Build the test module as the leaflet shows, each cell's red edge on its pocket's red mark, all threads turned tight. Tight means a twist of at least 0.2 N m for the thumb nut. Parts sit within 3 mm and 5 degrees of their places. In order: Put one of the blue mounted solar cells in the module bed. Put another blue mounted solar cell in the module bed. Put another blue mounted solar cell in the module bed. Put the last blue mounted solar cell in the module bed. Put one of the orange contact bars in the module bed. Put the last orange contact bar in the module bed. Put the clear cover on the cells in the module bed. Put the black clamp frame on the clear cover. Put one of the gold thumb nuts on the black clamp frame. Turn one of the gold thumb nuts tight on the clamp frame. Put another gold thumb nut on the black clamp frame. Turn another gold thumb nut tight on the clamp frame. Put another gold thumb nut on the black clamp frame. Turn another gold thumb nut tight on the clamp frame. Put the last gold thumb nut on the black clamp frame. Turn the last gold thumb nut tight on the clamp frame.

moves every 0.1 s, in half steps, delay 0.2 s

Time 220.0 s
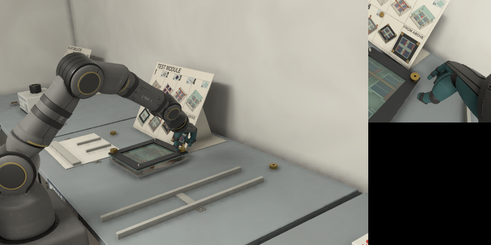C517 R492619575478592532583500556026t513513604i513565605m505537562e434539492

R655508441526578505500
R655508441529578502500
R653510445528578499500
R651510443528578497500
R649510446526576493500
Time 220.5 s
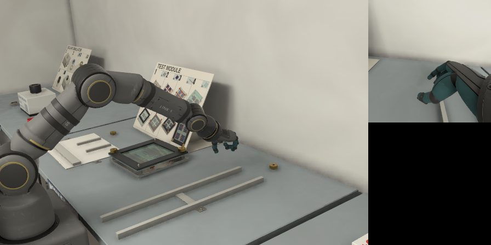C517 R524620563497583556600501505026t513513604i513565605m505537562e440546496

R638508451523572490500
R606516469517556491500
R568524485512536491500
R534522496
R513514500502508497500
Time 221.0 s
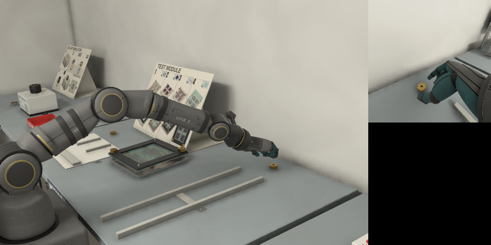C517 R553623553528573563591501458026t513513604i513565605m505537562e445562509

R504506501501504498500
hold
hold
hold
hold
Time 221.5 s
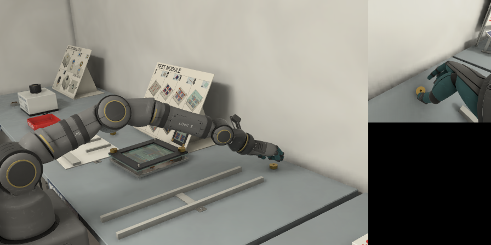C517 R556626553533571563588500453026t513513604i513565605m505537562e445569513

hold
hold
R498498499
hold
R498498499
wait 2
R507516508
R511534519
R511546521
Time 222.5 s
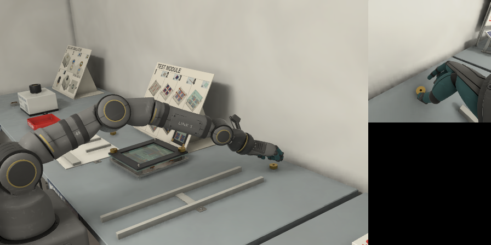C517 R556626553533571562588500453026t513513604i513565605m505537562e445569513

R508546519
R504532508
hold
hold
hold
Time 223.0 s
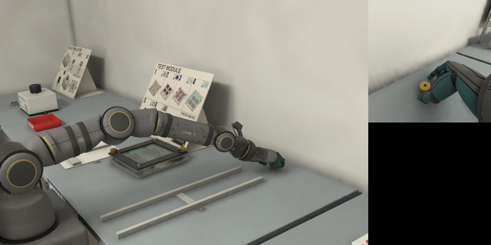C517 R557632556533571562588500453026t513513604i513565605m505537562e447579514

hold
Rt500503500i500498500
Rt500505500i500495500
R500498500
Rt500504500i500496500
Rt500504500i500496500
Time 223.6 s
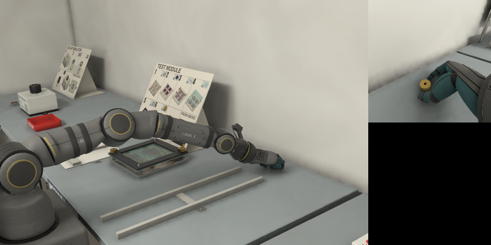C517 R557634556533571562588500453023t513515604i513564605m505537562e447579514

Ri500496500
Rt500503500i500496500
Rt500503500i500496500
Rt500504500i500496500
Rt500501500i500501500
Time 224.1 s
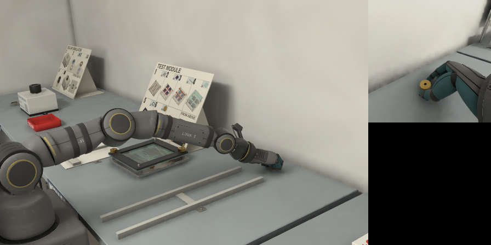C517 R557634557533571562588500453015t513520604i513558605m505537562e447579514

Rt500503499i500497499
Rt500507498i501492498m500500497
hold
Ri501492498
Rt501507499m500500497
hold
Rm500500497
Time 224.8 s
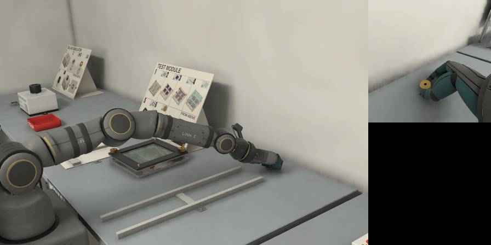C517 R557634557533571562588500453012t513522604i513555605m506537560e447579514

hold
Rm500500498
R501488498
R501468498m500500498
R489440491
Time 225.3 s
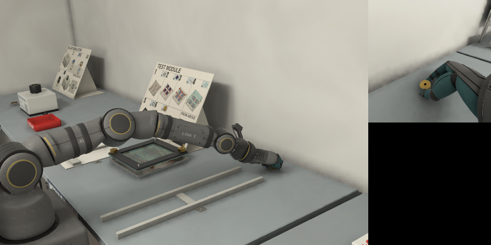C517 R557634557533571562588500453012t513522604i513555605m506537556e447579514

R469418478
R437418458m500501498
R403434439500500500500
R374454427
R359466420
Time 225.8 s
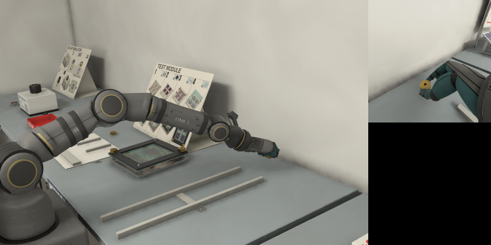C517 R552621552534570563588500452012t513522604i513555605m506538553e443566513

R361472421
R375474430
R405480446
R442488467
hold
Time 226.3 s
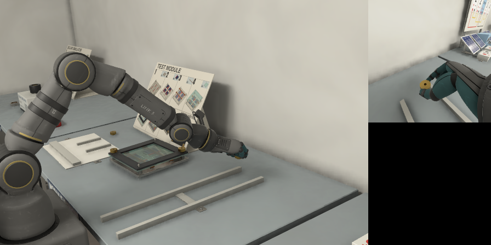C517 R527615537534570562588500452012t513522604i513555605m506538553e430537499

hold
hold
hold
hold
B499505500
B498514500
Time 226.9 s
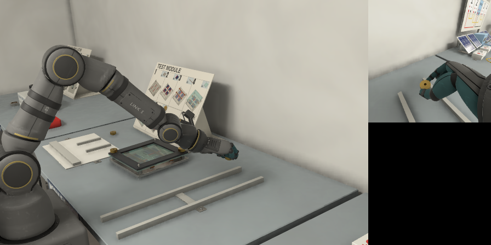C517 R521614534533571562588500453012t513522604i513555605m506538553e425533494

B497525500
B496535500
B494544499
B493552499
B493559500
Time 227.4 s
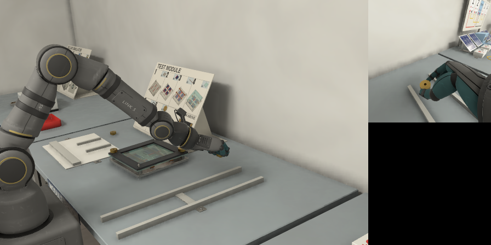C517 R514614543533571563588500453012t513522604i513555605m506538553e419533502

B492564500
B491567499
B491569499
B491570500
B491568500
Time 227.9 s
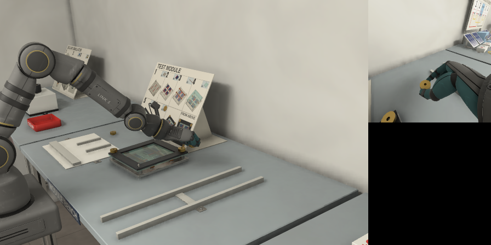C517 R493614568534571562588500453012t513522604i513555605m506538553e399533526

B492565499
B493560499
B493554500
B494547500
B495538500
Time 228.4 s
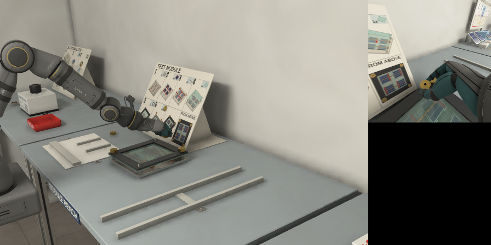C517 R472614595534571562588500452012t513522604i513555605m506538553e377533553

B496528499
B498518500
hold
hold
hold
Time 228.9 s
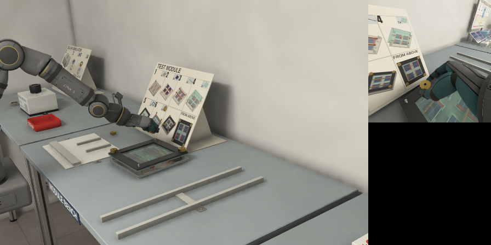C517 R462614607534571562588500452012t513522604i513555605m506538553e366533567

hold
hold
R498502480500488500500
R494504462500476500500
R493506444500466500500
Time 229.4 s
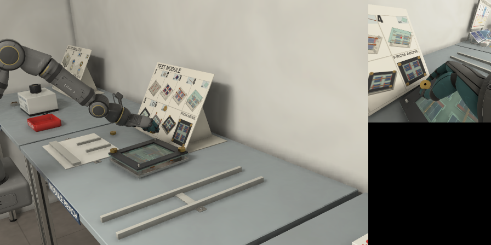C517 R462614607534571562588500453012t513522604i513555605m506538553e366533567

R490504439502460501500
R489504436502456501500
R486502433502452501500
R488498427500450500500
R493490418502448497500
